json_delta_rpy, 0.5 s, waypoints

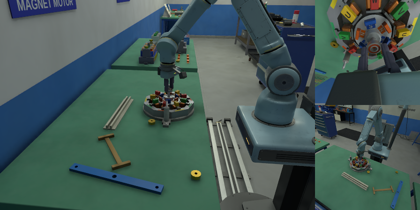R 507 -73 110, 0 0 -100, -50 -86 0, 30. Base. Camera 450 920 498, 9 -90 -43, -99 -10 1

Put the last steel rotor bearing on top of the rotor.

{"arm": {"position": {"x": 0.0, "y": 0.0, "z": -8.6}, "grip": 0.00}}
